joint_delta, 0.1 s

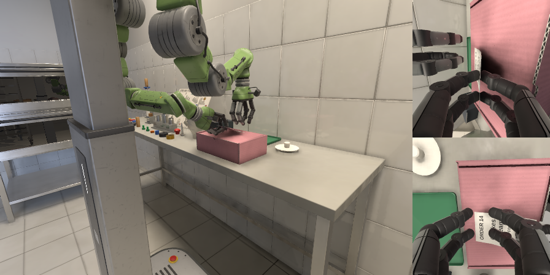R joints -21 -16 56 71 124 142 -34, 447 -60 140, 2 -1 -100, -100 0 -2, 22, tips 18 -19 147, 18 19 146, -18 19 147, -18 -19 147. L joints -72 -45 44 87 -36 -85 109, 369 -9 118, 88 -1 -48, -48 0 -88, 0, tips 18 3 145, 18 -8 146, -18 -8 145, -18 4 145. Torso joints 789. Base. Camera -258 -660 315, 61 75 -26, 77 -64 -4

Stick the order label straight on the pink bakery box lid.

R466541437500539451572501t500500500i500500500m500501500r500500501 L497504497495499500505500t500495498i500512495m500511495r500494497 B500500500
